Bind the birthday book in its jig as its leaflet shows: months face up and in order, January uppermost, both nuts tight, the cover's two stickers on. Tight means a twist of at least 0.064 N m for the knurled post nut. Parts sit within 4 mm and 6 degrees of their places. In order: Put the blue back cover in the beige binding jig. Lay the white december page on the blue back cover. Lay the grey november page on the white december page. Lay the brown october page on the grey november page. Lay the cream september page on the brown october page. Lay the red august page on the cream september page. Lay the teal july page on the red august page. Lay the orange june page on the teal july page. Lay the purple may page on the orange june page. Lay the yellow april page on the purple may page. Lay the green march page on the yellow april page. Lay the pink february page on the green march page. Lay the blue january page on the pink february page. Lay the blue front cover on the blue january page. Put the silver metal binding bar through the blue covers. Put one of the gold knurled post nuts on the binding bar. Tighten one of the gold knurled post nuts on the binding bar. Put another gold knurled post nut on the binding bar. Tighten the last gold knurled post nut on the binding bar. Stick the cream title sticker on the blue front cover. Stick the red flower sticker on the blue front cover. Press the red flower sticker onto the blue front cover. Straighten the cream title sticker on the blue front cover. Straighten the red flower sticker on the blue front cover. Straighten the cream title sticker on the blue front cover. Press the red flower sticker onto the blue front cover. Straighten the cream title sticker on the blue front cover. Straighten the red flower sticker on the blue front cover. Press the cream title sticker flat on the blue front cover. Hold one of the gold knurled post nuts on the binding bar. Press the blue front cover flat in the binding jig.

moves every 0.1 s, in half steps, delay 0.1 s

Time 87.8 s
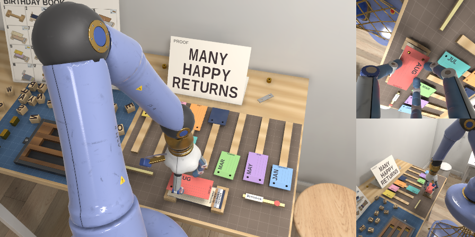C552 R489711367501600504530496595048t500460646i522516649m478516649e460575342

R499502497
hold
R502500496
R503500497
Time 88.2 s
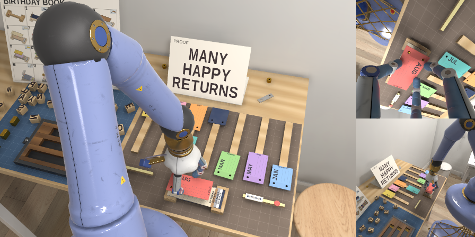C552 R489711367501600504530496595048t500460646i522516649m477516649e460575342

hold
R501502503
hold
R500504500
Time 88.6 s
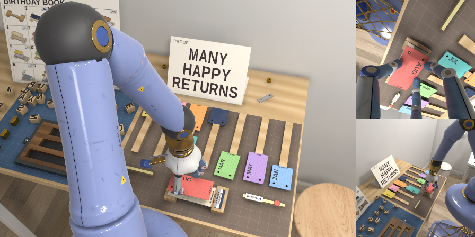C552 R490711367501600504530496595048t500460646i522516649m478516649e461575342

R498510499
R498514499
R500516500
R500520500t500503501
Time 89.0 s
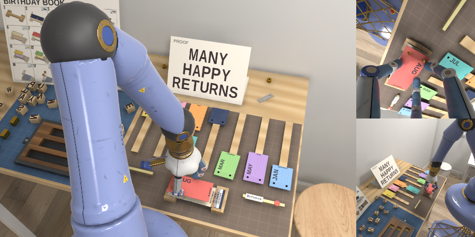C552 R489713367501600504530496595048t500460646i522516649m477516649e462576344

R502524501t500506501i498495500
R502518501t500505502i498494499
R500510500t500508500
Rt500509499
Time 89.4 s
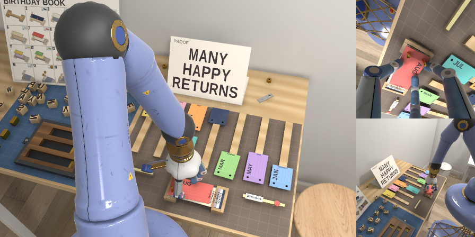C552 R489717367501600504530496595042t500461648i522516649m482509647e465579347

Rt500510496
hold
hold
Rt500501499m501499500
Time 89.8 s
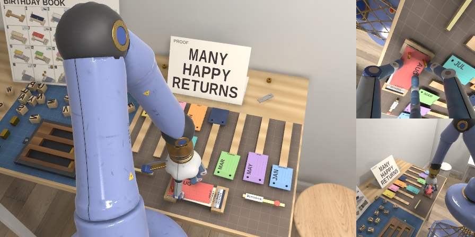C552 R489718366501600504530496595042t500462647i521518649m482509647e465579347

Rt500489499i502501500m495503499
Rt500484501i504503500m496503499
Rt500482501i505505501m496503499
Rt500489500i503501499m494504500
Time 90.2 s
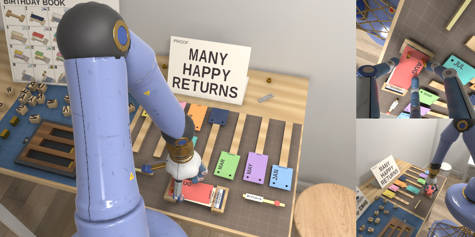C552 R489718367501600504530496595054t500449647i524519649m479511646e465579347

Rt500498499i503498499m494504501
Rt500502499i503497498
Ri502498498
Ri501499498m499501500
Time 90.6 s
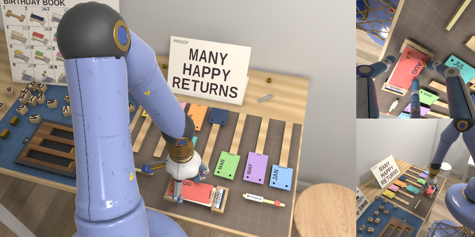C552 R489718367501600504530496595063t500444647i527518648m473515647e465579347

Rt500501500i500499499
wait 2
R501498503
R502494505
R501480503500498500500
R501466503500492500500
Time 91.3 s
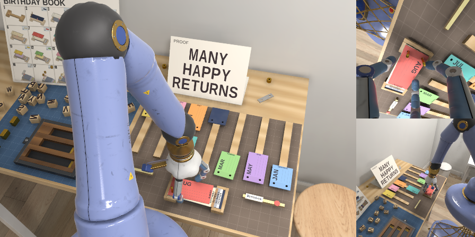C552 R490717367501600504530496595063t500446646i528516647m472516647e465579347

R496462516500472500500
R492468529498450499500
R491482537498438499500e487500499
R491496542497432501500e495508511
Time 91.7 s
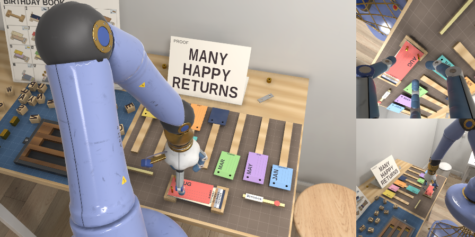C552 R489709371500600504509496600063t500446646i528516647m472516647e460575342

R491502542497430501500e504512517
R492502540498430499500
R490502539498428499500
R490502539500430500500
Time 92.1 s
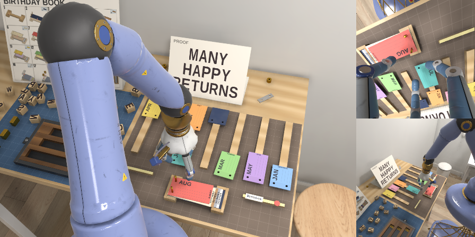C552 R487709379499600502463498593063t500446646i528516647m472516647e460577345

R490502541500430500500
R491504544501430498500
R490510546501436498500
R489518543501446498500e500524526
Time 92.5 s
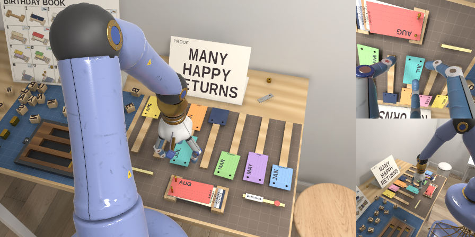C552 R484710389499600500416499554063t500446646i528516647m472516647e463580348

R493528527500468500500
R497534512500490500500
R500522504
hold
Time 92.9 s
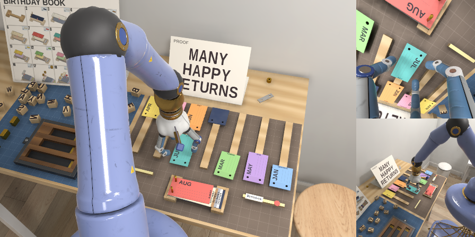C552 R483716395500600500405500530063t500446646i528516647m472516647e463586354

R499500497
hold
R500502500
R498510499
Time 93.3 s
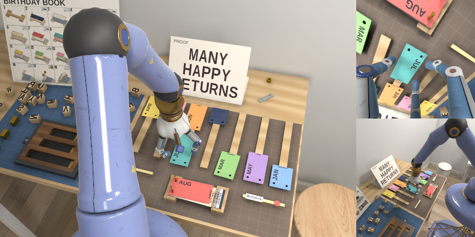C552 R483717395500600500405500530063t500446646i528516647m472516647e464586355

R498520499
R498520499
R500514500
R500508500
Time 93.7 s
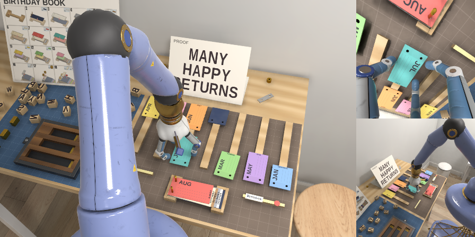C552 R482720395500600500405500530063t500446646i528516647m472516647e464588356

R500506500
hold
hold
hold
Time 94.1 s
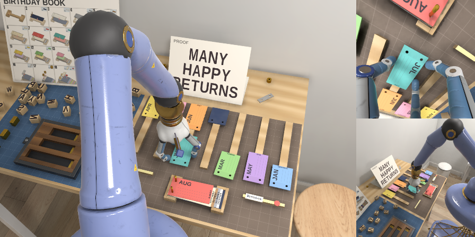C552 R482722395500600500405500530063t500446646i528516647m472516647e464589357

Rt500514500i495497500m505497500
hold
Rt500513500i495497500m506497500
Rt500513499i496497501m505497501
Rt500513499i496496501
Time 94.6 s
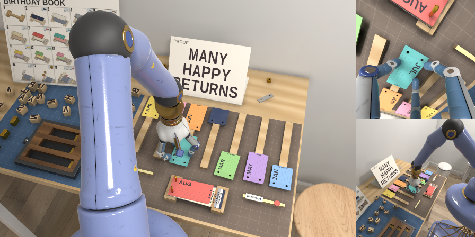C552 R482721395500600500405500530051t500457647i524515647m476514647e464589357

Rt500514498m505496500
Rt500515497i495493499m506493498
Rt500517496
Rt500518496
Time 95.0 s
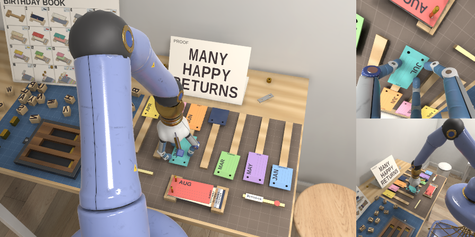C552 R482721395500600500405500530048t500459647i524515649m478515649e464589357

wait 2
R498488499
R498470499500504500500
R502454496500524500500
R504448491500548500500
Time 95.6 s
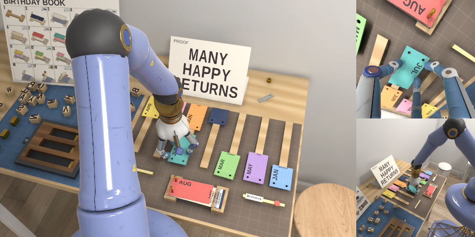C552 R482719395500600500405500531048t500461647i524517650m478517649e463587355

R508458481500562500500
R512470470500568500500e478480476
R515482463500572500500e480486481
R515492459500574500500e485490485
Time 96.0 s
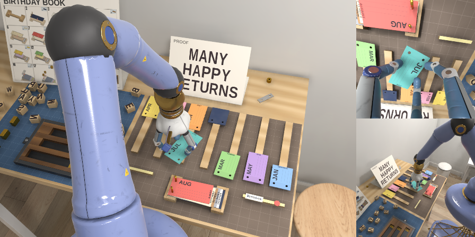C552 R484709391500600500427500569048t500461647i524517650m478517649e459581349

R515498459498572499500
R517498459498570499500
R517498459500570500500
R516498455500570500500
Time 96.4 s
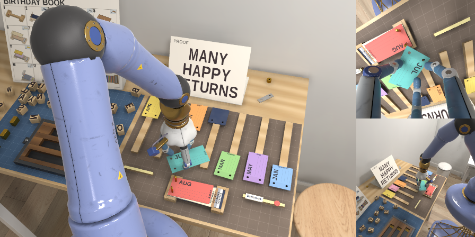C552 R487708382500600500476500597048t500461647i524517650m478517649e457579346

R519500449498566499500
R519502449498556499500
R516506455500534500500e506494496
R514508465
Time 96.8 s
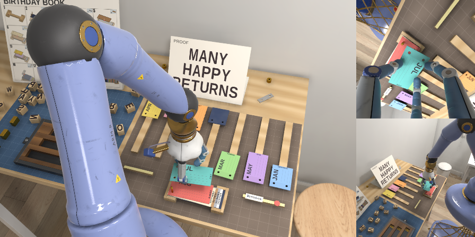C552 R491708371500600500525500597048t500461647i524517650m478517649e457577343

R508506480498500499500
R502504490
R502502496
hold
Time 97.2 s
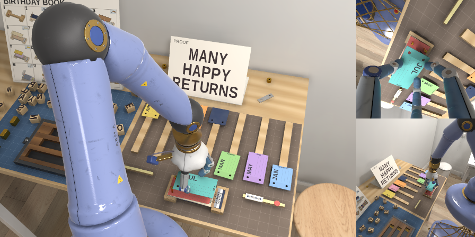C552 R493709366500600500530500595048t500461647i524517650m478517649e459576343

hold
hold
R487500501504502500500
R475502503
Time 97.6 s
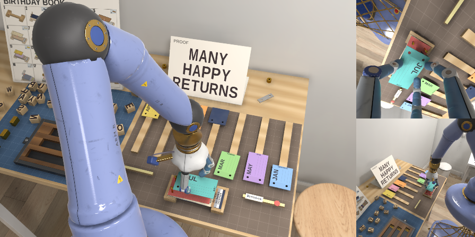C552 R493709366500600500530500595048t500461647i524517650m478517649e459576344

R478504502504500502500
R488506504502500501500
R497504503
R499502502
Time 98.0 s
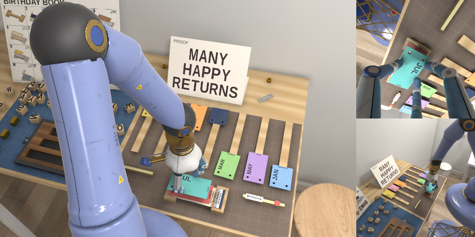C552 R489710367500600502530498595048t500461647i524517650m478517649e459576342

R499502502
R498502499
hold
R500500496
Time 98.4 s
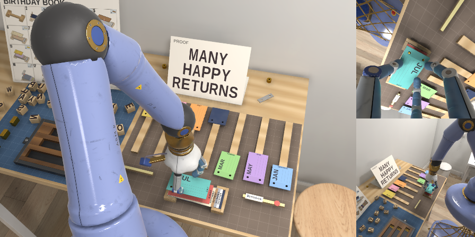C552 R489711367500600502531498595048t500461647i524517650m478517649e459576343

R502500496
R503500499
hold
R502502501
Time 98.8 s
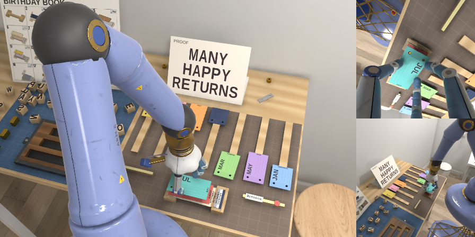C552 R489711366500600502531498595048t500461647i524517650m478517649e459576343

hold
R499504502
R500514500
R500522500
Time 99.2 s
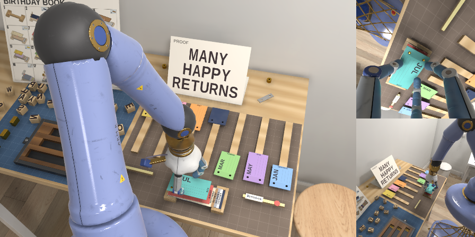C552 R489712367500600502530498595048t500461647i524517650m478517649e460576343

R500522500
R500520500
R498514499
hold
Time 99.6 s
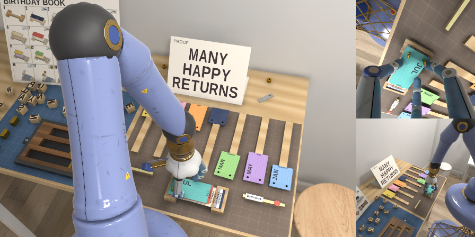C552 R489717367500600502531498595048t500461647i524517650m478517649e463579347

hold
Rt500502499i497494499
Rt500503498
Rt500505497
